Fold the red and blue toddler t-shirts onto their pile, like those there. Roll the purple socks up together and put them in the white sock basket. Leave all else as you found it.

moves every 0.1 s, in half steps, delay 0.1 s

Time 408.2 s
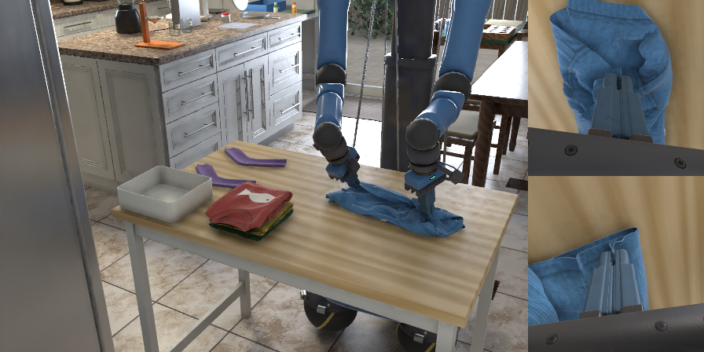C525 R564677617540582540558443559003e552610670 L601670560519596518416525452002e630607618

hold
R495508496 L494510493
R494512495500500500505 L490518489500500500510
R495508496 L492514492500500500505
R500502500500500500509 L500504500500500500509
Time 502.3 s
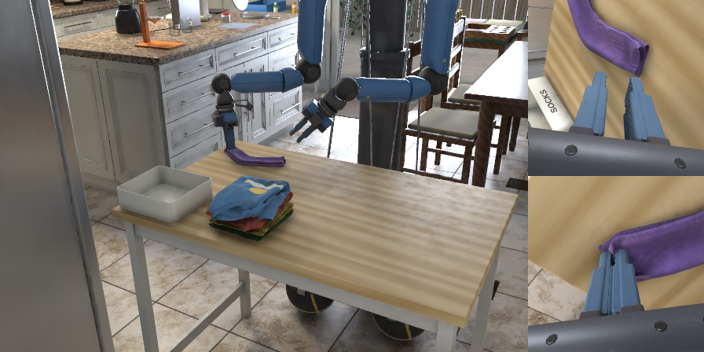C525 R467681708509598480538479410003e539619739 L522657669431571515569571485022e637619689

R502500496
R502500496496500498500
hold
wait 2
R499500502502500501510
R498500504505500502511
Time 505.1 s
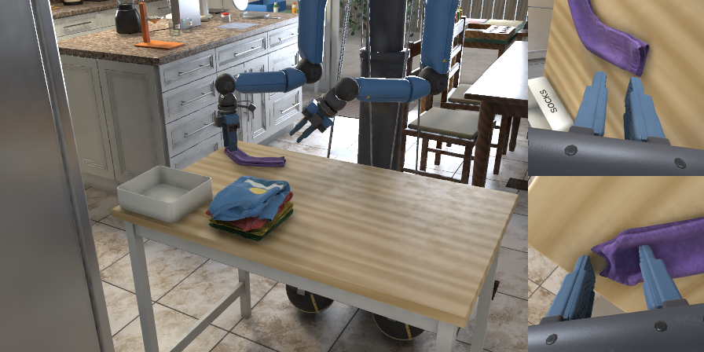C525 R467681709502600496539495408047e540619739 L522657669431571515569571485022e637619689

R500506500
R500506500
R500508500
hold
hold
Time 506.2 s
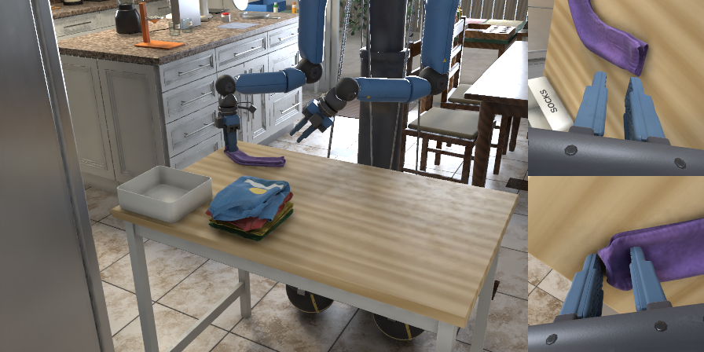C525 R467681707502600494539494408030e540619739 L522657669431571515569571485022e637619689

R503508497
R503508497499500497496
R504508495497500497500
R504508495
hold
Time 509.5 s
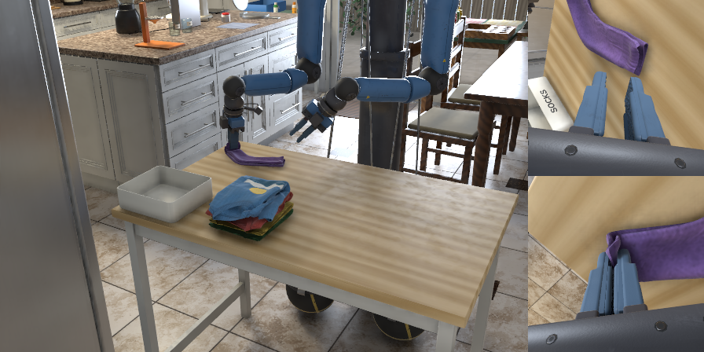C525 R469677703491597521538523410006e539619738 L522657669431571515569571485022e637619689

R502488495520500509500
R502490495520500509500
R503492493521500507500
R504492491521500507500
R504494491522500510500
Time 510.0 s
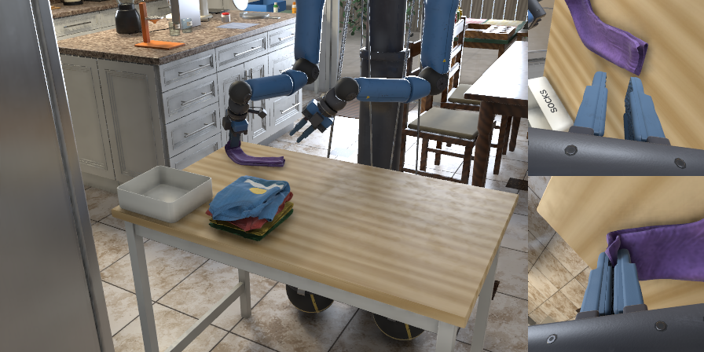C525 R470674702483590540535543417006e536618735 L522657669431571515569571485022e637619689

R504496491522500510500
R505498489520500509500
R506500487520500509500
R507500485522500510500
R507500485522500510500
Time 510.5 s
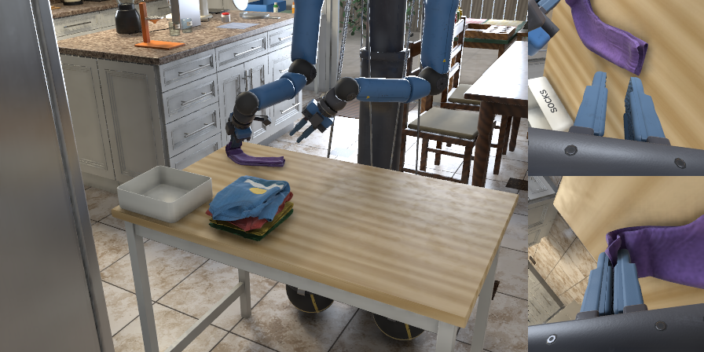C525 R471673699476578557531562428006e533618729 L522657669431571515569571485022e637619689

R507502485523500508500
R507504485523500508500
R506506487520500509500
R505506489516500507500
R504510491516500507500
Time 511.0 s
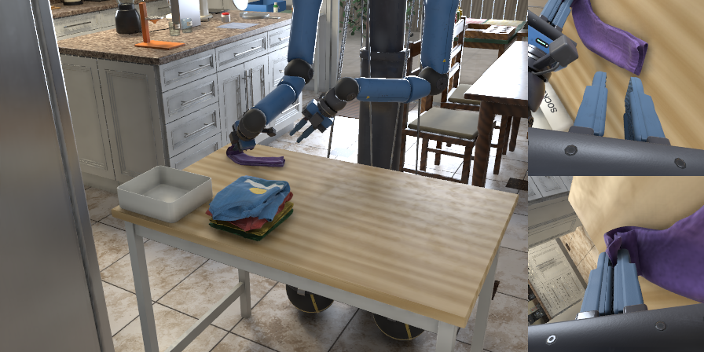C525 R473674695469562572524578443006e529616719 L522657669431571515569571485022e637619689

R504512491515500507500
R502508495509500504500
hold
hold
hold
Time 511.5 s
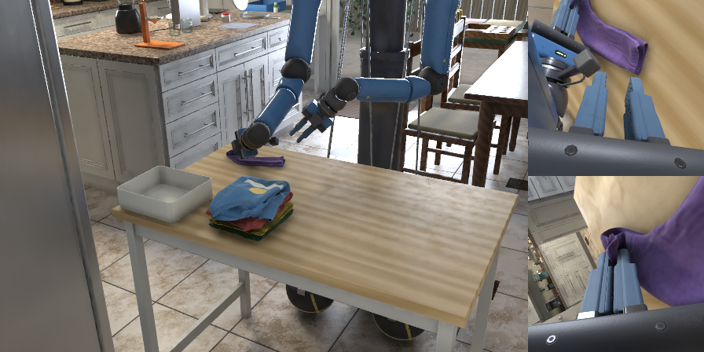C525 R473676693467552578520585452006e527613712 L522657669431571515569571485022e637619689

R500500500487500494500
R500500500476500489500
R501500503473500488500
R501500503473500488500
R500500500473500488500
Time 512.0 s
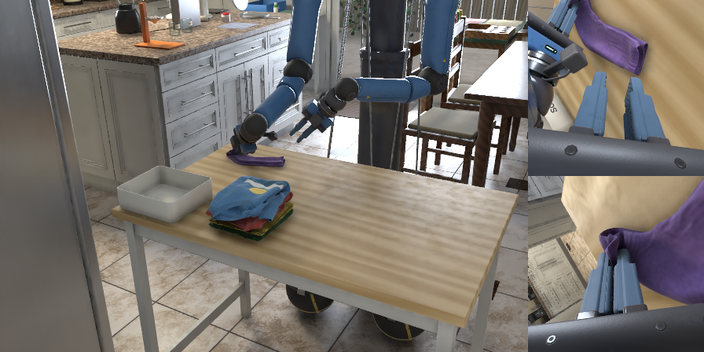C525 R473676693470565570526576440006e529616719 L522657669431571515569571485022e637619689

R500500500472500490500
R500502500472500490500
R500502500473500488500
R500502500473500488500
R499502502473500488500
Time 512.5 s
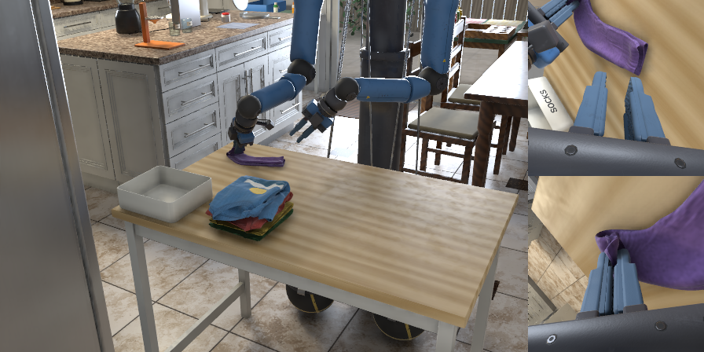C525 R473676693480586547533551421006e533618730 L522657669431571515569571485022e637619689

R499502502473500488500
R499502502473500488500
R499504502473500488500
R499504502472500490500
R499506502472500490500
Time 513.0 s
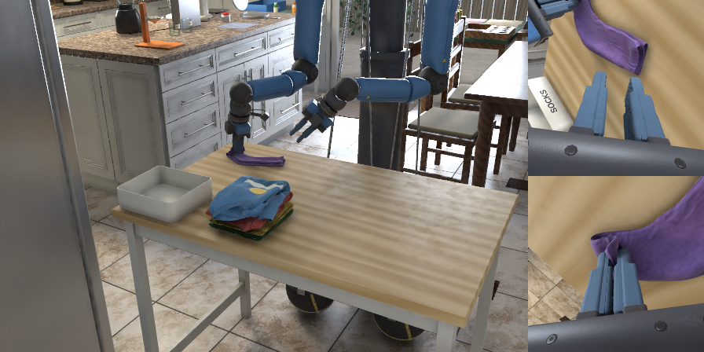C525 R473677693490597523538525411006e537619736 L522657669431571515569571485022e637619689

R498506504473500488500
R498506504473500488500
R499508502473500488500
R499508502478500490500
R499510502485500493500
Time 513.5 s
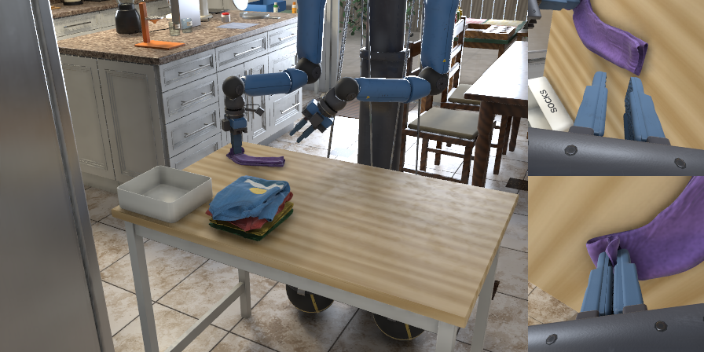C525 R473679694500600499539499408006e539619738 L522657669431571515569571485022e637619689

R502512501487500494500
R502510501489500495500
R499508502493500497500
hold
hold
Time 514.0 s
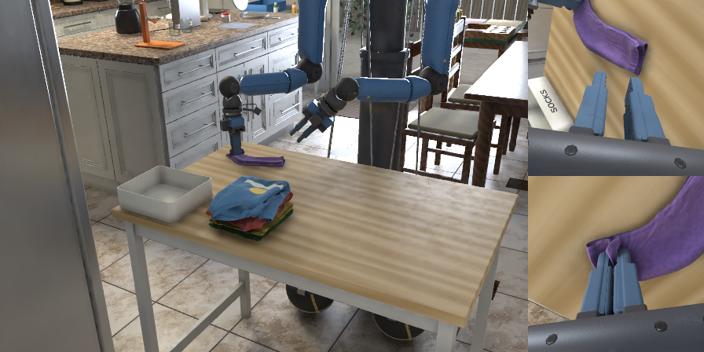C525 R473680694505599487539486409006e540619739 L522657669431571515569571485022e637619689

R502508501502500501503
R502508501498500499500
R501508498495500496509
R502506496494500495500
R504504495494500495508
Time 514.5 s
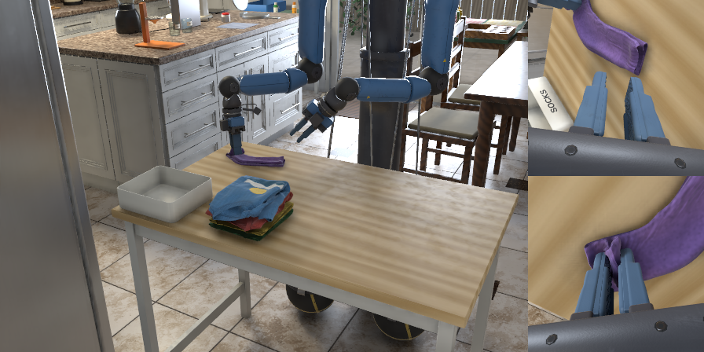C525 R473680694507598484538482409015e540619739 L522657669431571515569571485022e637619689

R505504494491500496500
R503504493491500496510
R504502491493500497500
R505502494494500495510
R506502492492500494500
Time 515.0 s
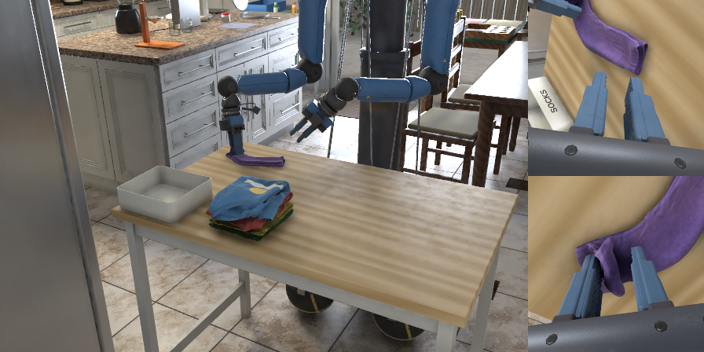C525 R473679692509597477538475411033e540619739 L522657669431571515569571485022e637619689

R506502492493500497500
R505504494495500498500
hold
hold
hold
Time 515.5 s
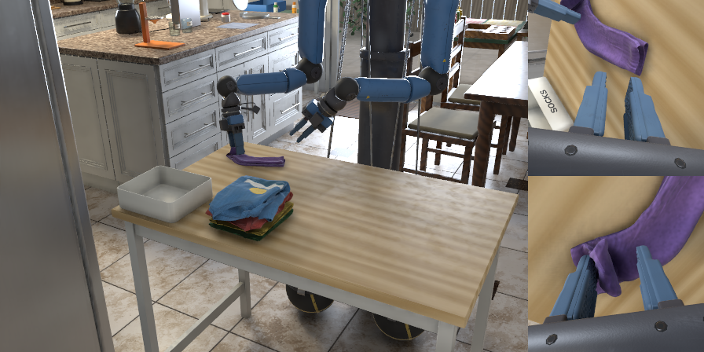C525 R474679691512595471537469412042e541619739 L522657669431571515569571485022e637619689

hold
R502498501
R501490503
R498484505
R496480509
R495478511
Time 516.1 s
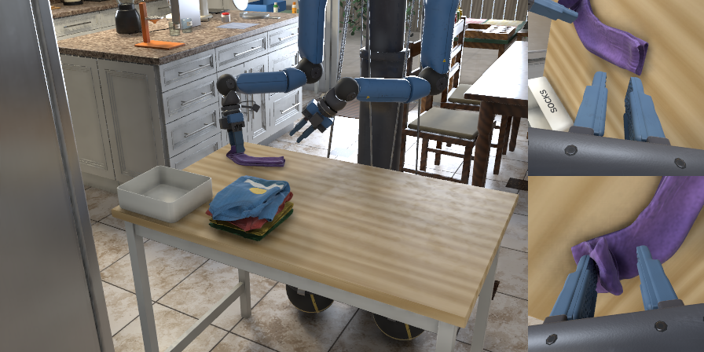C525 R474677691512595471537469412042e541619739 L522657669431571515569571485022e637619689

R493478515
R493478516
R492478518
R494486513
hold
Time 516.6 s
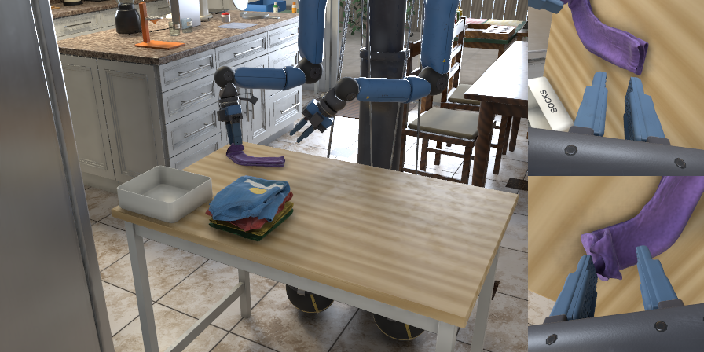C525 R472671695512595471537469412042e541619739 L522657669431571515569571485022e637619689

hold
hold
hold
hold
hold
R500500504502500501497
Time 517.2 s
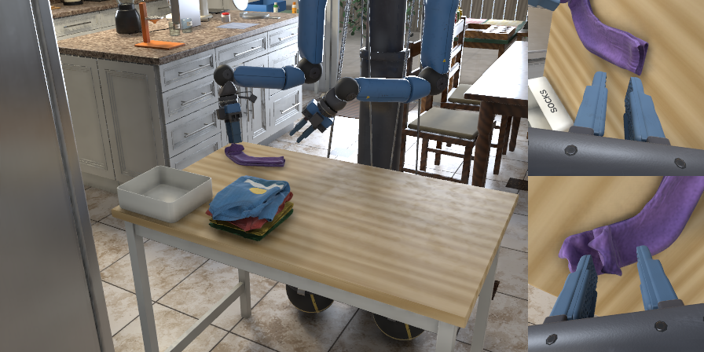C525 R472670696512595471537469412042e540619739 L522657669431571515569571485022e637619689

R492498518505500502500
R485496535511500505496
R479496541515500507500
R480496539515500507500
R483498538515500507500
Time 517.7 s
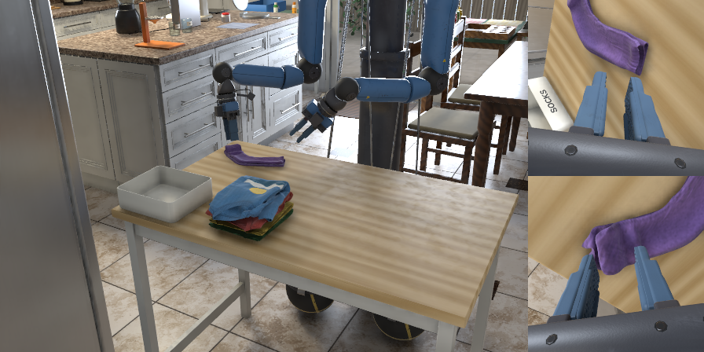C525 R469670703508598480538478410038e540619739 L522657669431571515569571485022e637619689

R484500537515500507500
R484506537513500506497
R484514537513500506497
R486522531513500506500
R489526524513500506500
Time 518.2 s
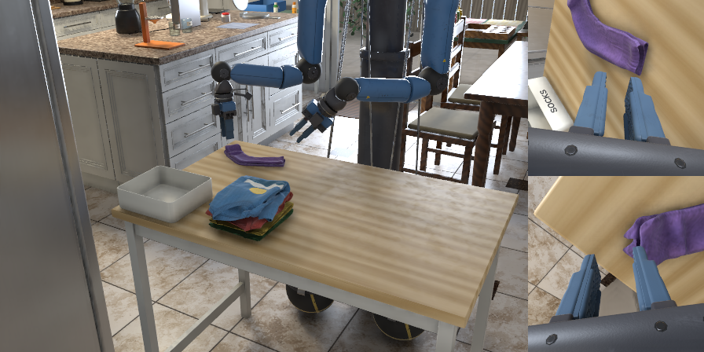C525 R464672713503600492539492408035e539619739 L522657669431571515569571485022e637619689

R493526515509500504500
R498524505505500502500
R501524503
R502522501502500501500
R500516500504500502500
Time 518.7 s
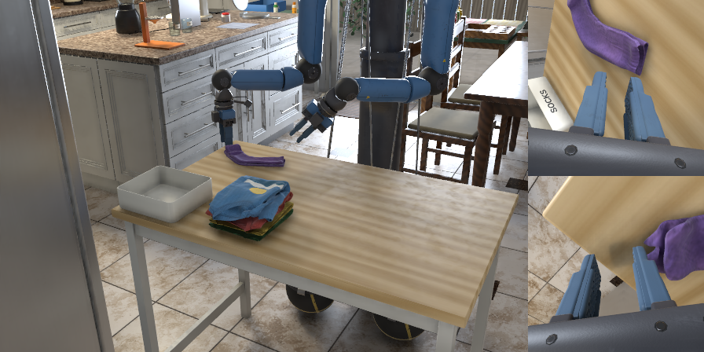C525 R463679716501600498539498408035e540619739 L522657669431571515569571485022e637619689

R500510500
R501506498
R502502495
R505498489
R506498487
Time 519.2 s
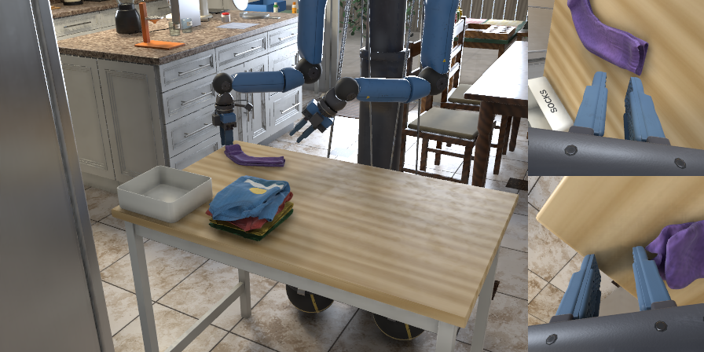C525 R464681715500600500539500408035e540619739 L522657669431571515569571485022e637619689

R506498487
R506498487
R506498487
R505496489
R504492491
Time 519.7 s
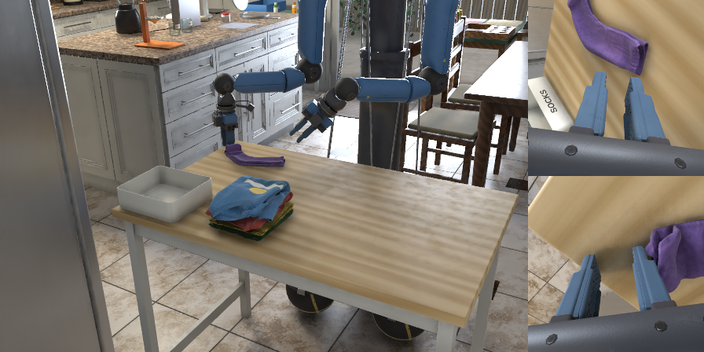C525 R465680712500600500539500408035e540619739 L522657669431571515569571485022e637619689

R504490491
R506490492
R504490491
R504488491
R505488489
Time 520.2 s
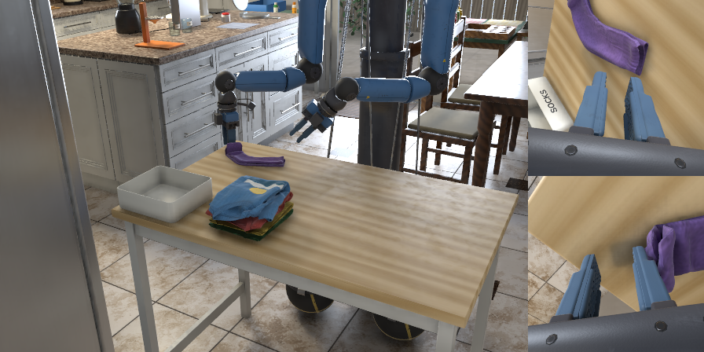C525 R466678709500600500539500408035e540619739 L522657669431571515569571485022e637619689

R505490489
R504490491
R504490491
R505492489
R506496487
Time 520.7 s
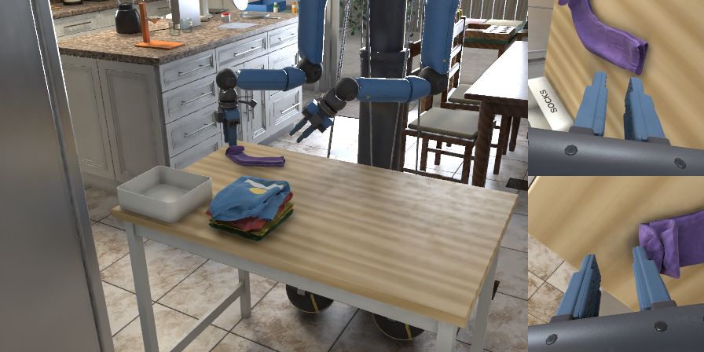C525 R467675706500600500539500408035e540619739 L522657669431571515569571485022e637619689

R506498487498500499500
R506500487
R506500487496500498500
R507500485
R507500485496500498500
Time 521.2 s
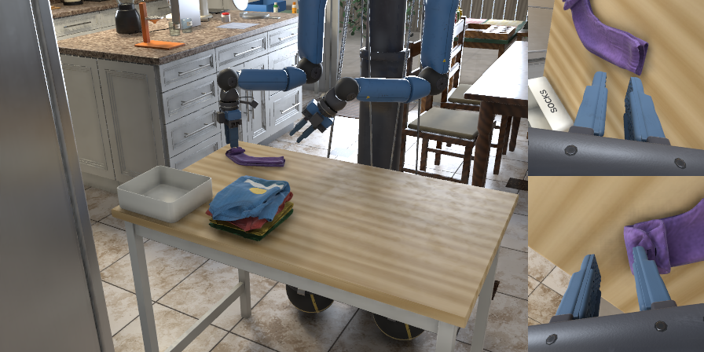C525 R469675703501600498539498408035e540619739 L522657669431571515569571485022e637619689

hold
hold
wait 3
R502500495498500499500
R504502491496500498503
R504504491495500498500
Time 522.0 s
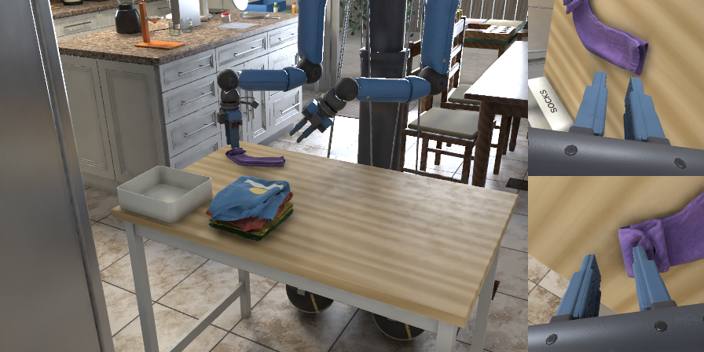C525 R470675701502600496539496408035e540619739 L522657669431571515569571485022e637619689

R504504491495500498500
R504504491495500498500
R503506493495500498500
R502506495495500498500
R502506495495500498500
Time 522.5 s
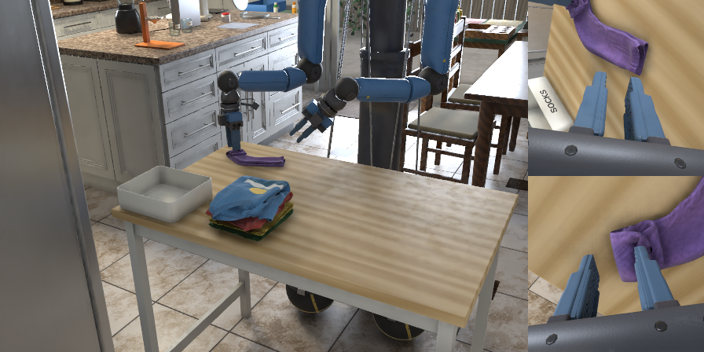C525 R471676698504600491539490408038e540619739 L522657669431571515569571485022e637619689

R502508495495500498500
R502508495495500498503
R502508496495500498503
R501508498495500498503
R501508498495500498503
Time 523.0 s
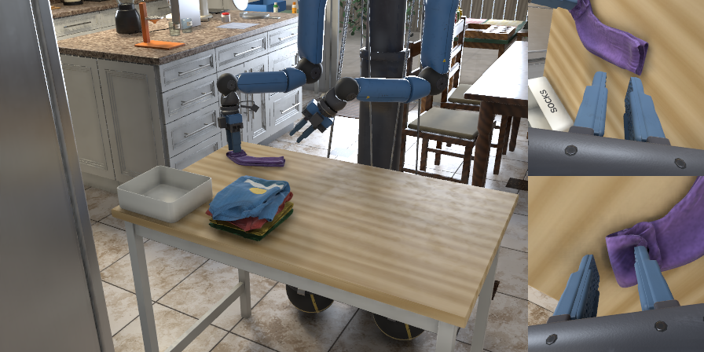C525 R471678697506599486538485409038e540619739 L522657669431571515569571485022e637619689

R501508498
R501508498498500499500
R501508498
hold
hold
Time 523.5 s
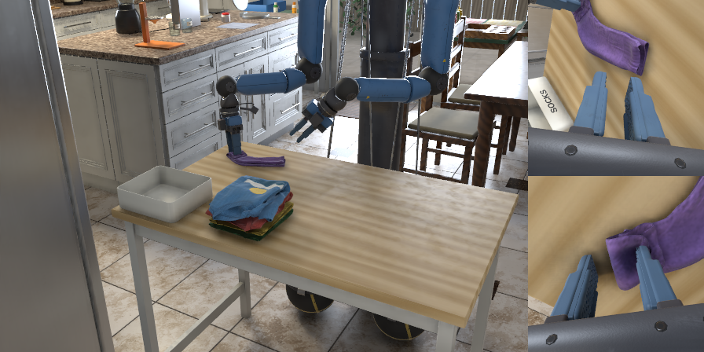C525 R471680697508598483538481410041e540619739 L522657669431571515569571485022e637619689

R501504498496500498495
R502504496495500498491
R502504495495500498500
R505504494493500497485
R502504495491500496500
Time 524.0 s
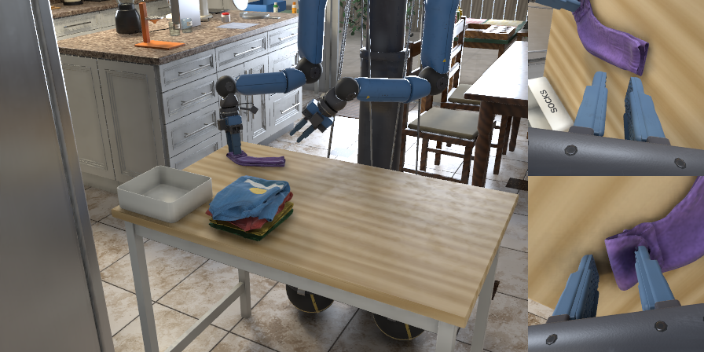C525 R471680696509597479538478410032e540619739 L522657669431571515569571485022e637619689

R502504496489500495495
R502502495489500495500
R502502495489500495493
R503504493489500495500
R502502495491500496496
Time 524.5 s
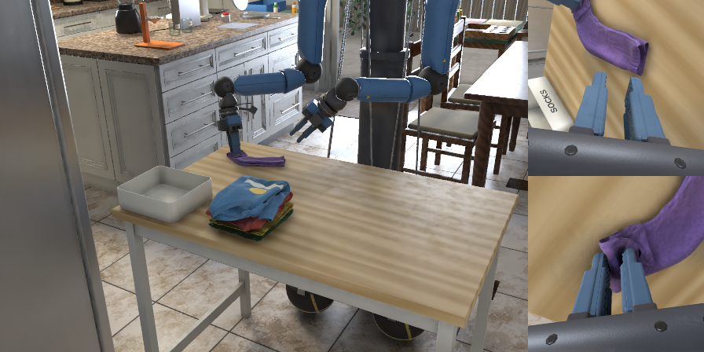C525 R472680694513594469537467413015e540619739 L522657669431571515569571485022e637619689

R504502495493500497500
R503502497493500497500
hold
R501502498
hold
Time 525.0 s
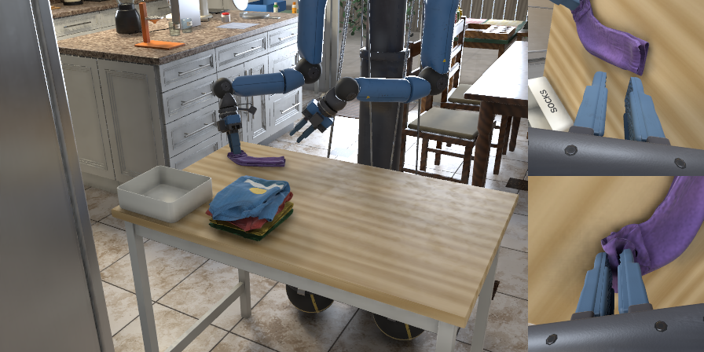C525 R473680694516591463536459416012e539619739 L522657669431571515569571485022e637619689

R501502498500500500496
hold
hold
hold
hold
hold
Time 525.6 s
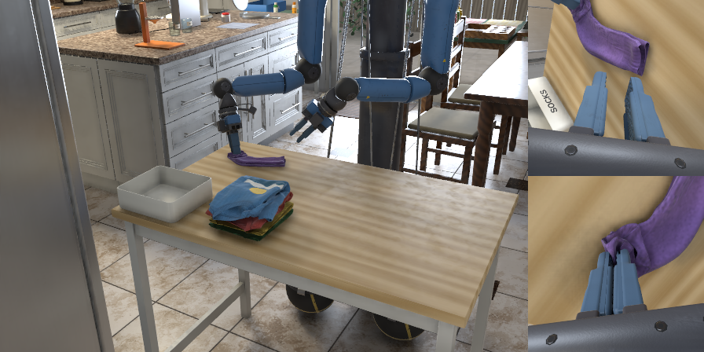C525 R473680693516591462536459416006e539619739 L522657669431571515569571485022e637619689

R502504501501500498495
hold
hold
hold
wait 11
R501496498513500506500
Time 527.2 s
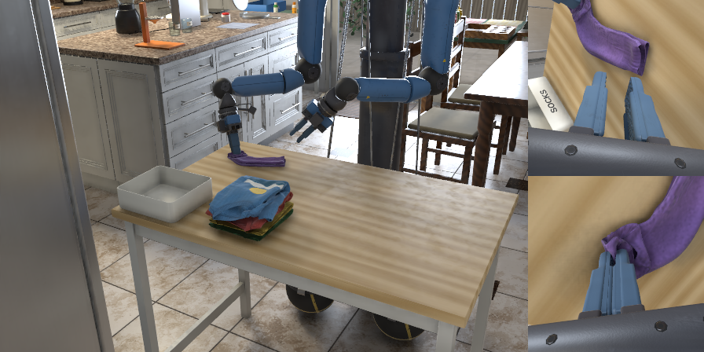C525 R473680693516591462535459416003e539619739 L522657669431571515569571485022e637619689

R501492498526500511500
R503490497529500513500
R503488497527500512500
R502488496527500512500
R502490496527500512500
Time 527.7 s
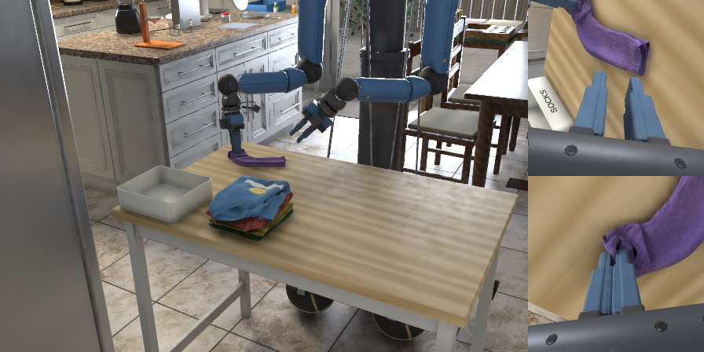C525 R473677693506599486538485409003e540619739 L522657669431571515569571485022e637619689

R502490496527500512500
R502490496526500511500
R502490495526498510500
R501490492526498510500
R503492493526500511500
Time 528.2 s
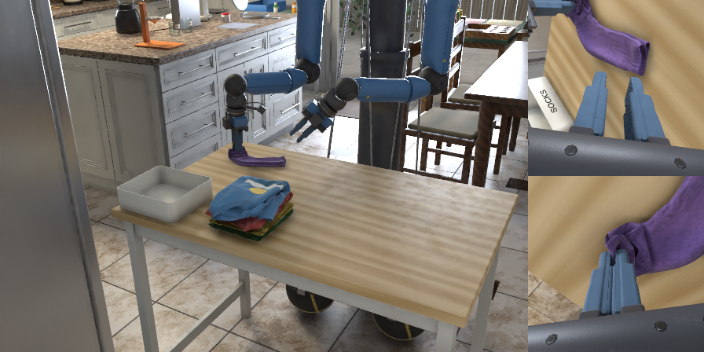C525 R474675691496600509539510409003e538619737 L522657669431571515569571485022e637619689

R503492493524500511500
R503492493524500511500
R503494493524500511500
R502496495515500507500
hold
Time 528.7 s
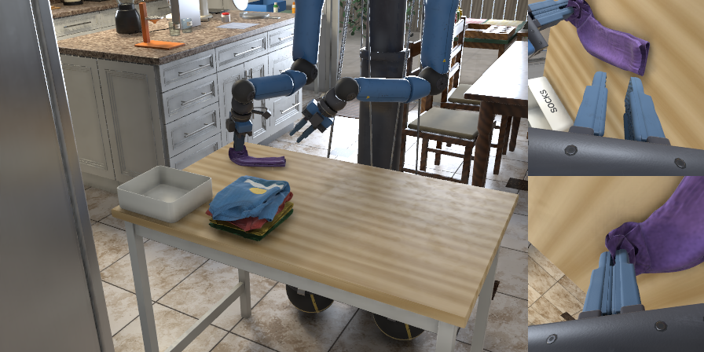C525 R474673689486594531537534413003e535618732 L522657669431571515569571485022e637619689

hold
hold
hold
R502498496511498505500
R504494491520498509500
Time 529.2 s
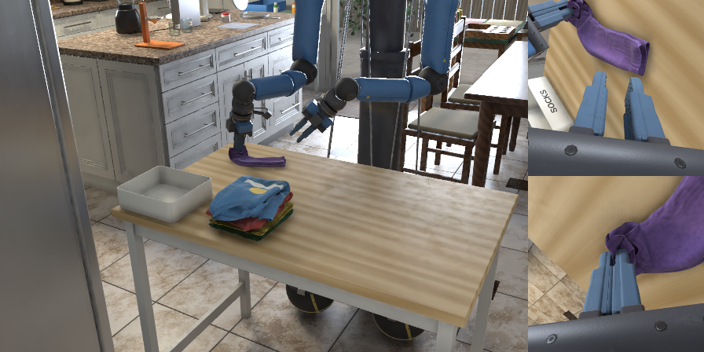C525 R475673689486594532537535414003e534618732 L522657669431571515569571485022e637619689

R506492487524500511500
R505494489524500511500
R505496489524498511500
R505496489522498510500
R505496489522498510500
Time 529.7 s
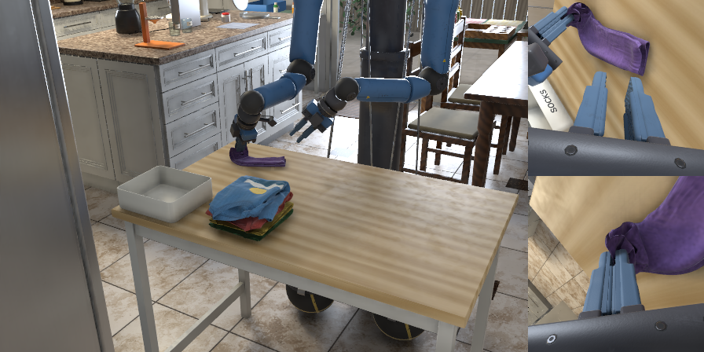C525 R476672686476582551534557425003e532617725 L522657669431571515569571485022e637619689

R505498489522500510500
R505500489520498509500
R505500489518496508500
R507502490516498507500
R507502490516498507500
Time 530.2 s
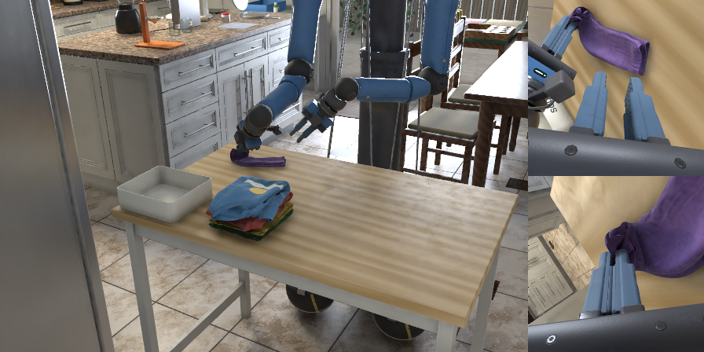C525 R477671683469569565529573438003e529615716 L522657669431571515569571485022e637619689

R507502490516496507500
R507502490516496509500
R505504489516496509500
R507506490515496507500
R503502493509498504500
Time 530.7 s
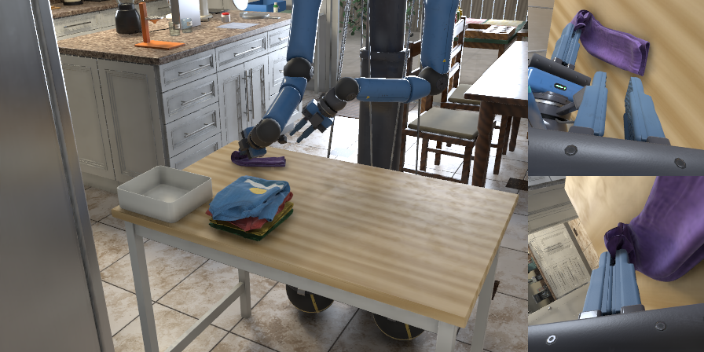C525 R479673680462555574525583451003e528612708 L522657669431571515569571485022e637619689

R501500498
hold
hold
hold
hold
hold
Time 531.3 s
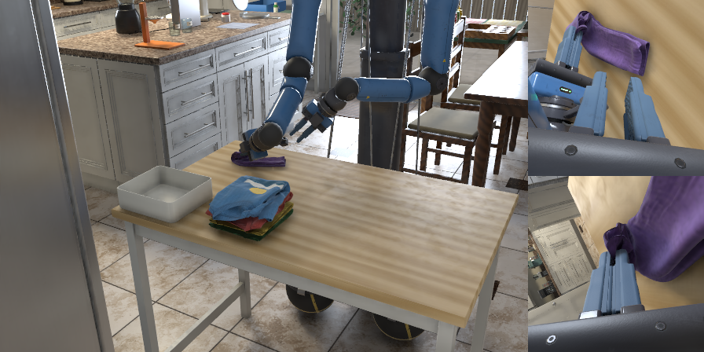C525 R479673680461553575524585453003e528611705 L522657669431571515569571485022e637619689

hold
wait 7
R501500498500496500500 L526496490
R503502497498492499500 L555492481
R505502498498490499500 L563490476
R505502498498488499500 L561490477
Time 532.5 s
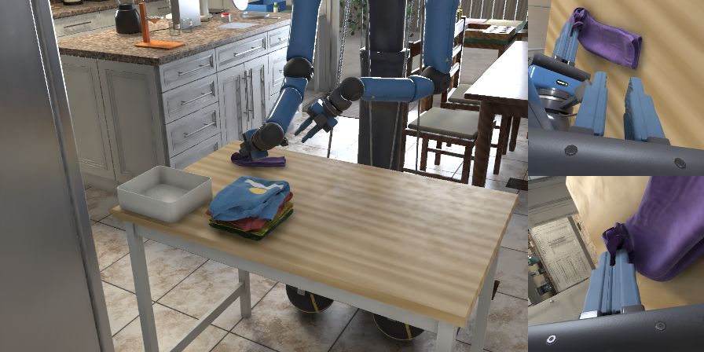C525 R479673679459554574526584453003e529611706 L528657667431571515569571485022e642618691

R503502497498490499500 L558492478
R502504496498490499500 L554494478
R502504496498490499500 L548494480
R503504499499490497500 L548494482
R503504499499488497500 L547494484
